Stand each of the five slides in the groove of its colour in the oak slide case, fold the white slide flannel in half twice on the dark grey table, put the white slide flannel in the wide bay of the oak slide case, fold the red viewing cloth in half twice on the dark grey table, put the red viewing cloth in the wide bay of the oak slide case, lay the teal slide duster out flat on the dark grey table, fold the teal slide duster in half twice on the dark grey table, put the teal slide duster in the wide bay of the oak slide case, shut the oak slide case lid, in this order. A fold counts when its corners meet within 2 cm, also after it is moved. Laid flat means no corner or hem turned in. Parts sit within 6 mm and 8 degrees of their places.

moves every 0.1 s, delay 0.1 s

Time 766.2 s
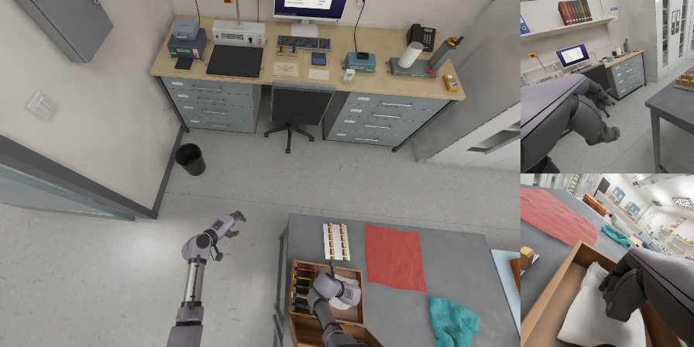C565 R596761225523597492591476467000t521544580i521549625m505543575r489540567l473537560e553653195 L475722289547588510461530413043t515482624i523424625m505424625r489460566l473463559e449652192

R500500500500501500500i500497499
Ri500499500
hold
hold
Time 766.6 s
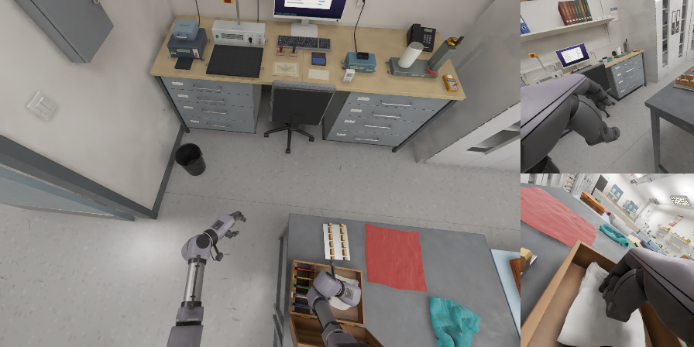C565 R596761225523597492591476466000t521544580i520547624m505543575r489540567l473537560e553653196 L475722289547588510461530413043t515482624i523424625m505424625r489460566l473463559e449652192

hold
hold
hold
hold
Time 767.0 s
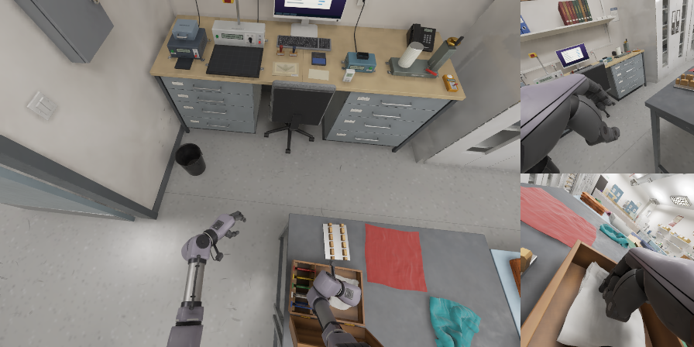C565 R596761225523597492591476466000t521544580i520546624m505543575r489540567l473537560e553653196 L475722289547588510461530413043t515482624i523424625m505424625r489460566l473463559e449652192

hold
hold
hold
hold
